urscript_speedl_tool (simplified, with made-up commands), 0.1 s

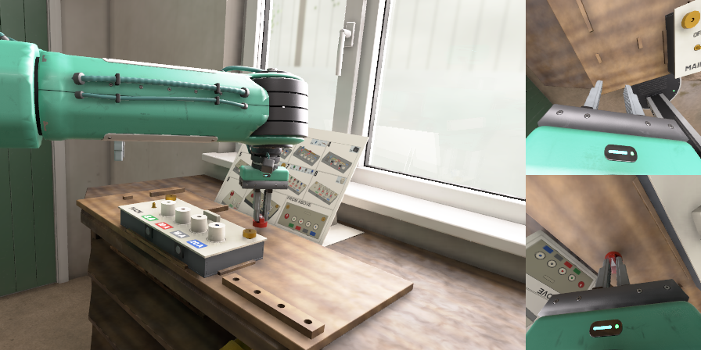R 18 306 944, 0 100 0, -97 0 -23, 11. L -378 207 1084, 0 100 0, 25 0 -97, 40. Base. Camera 1145, 2 21 98, 100 -8 0

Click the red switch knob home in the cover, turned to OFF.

right: speedl(in_tool([-0.026, 0.101, -0.200, 0.01, -0.01, -0.82]), a=5)
right: rq_move(255)
left: speedl(in_tool([0.000, 0.000, 0.000, 0.00, 0.00, 0.00]), a=5)
left: rq_move(161)
set_base([0.000, 0.000, 0.00])
